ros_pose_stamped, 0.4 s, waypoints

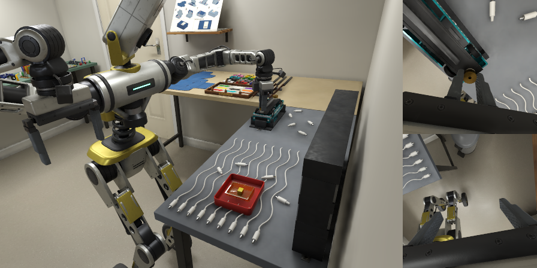R 296 -338 258, 0 0 -100, 0 -100 0, 110. L 347 439 96, 0 0 -100, 69 -72 0, 24. Base. Camera 825 -531 510, -59 68 -45, 78 63 -7
right_pose: {position: {x: 0.2964, y: -0.3377, z: 0.2583}, orientation: {x: 1.000, y: 0.000, z: 0.000, w: 0.000}}
right_gripper: {position: 0.1100}
left_pose: {position: {x: 0.3471, y: 0.4391, z: 0.0962}, orientation: {x: 0.928, y: 0.372, z: 0.001, w: 0.001}}
left_gripper: {position: 0.0236}
base: {forward: 0.0000, left: 0.0000, turn_left: 0.000}

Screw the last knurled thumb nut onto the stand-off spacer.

right_pose: {position: {x: 0.2962, y: -0.3376, z: 0.2584}, orientation: {x: 1.000, y: 0.000, z: 0.000, w: 0.000}}
left_pose: {position: {x: 0.3471, y: 0.4391, z: 0.0952}, orientation: {x: 1.000, y: 0.023, z: 0.001, w: 0.001}}
left_gripper: {position: 0.0336}
base: {forward: -0.0001, left: -0.0001, turn_left: 0.000}
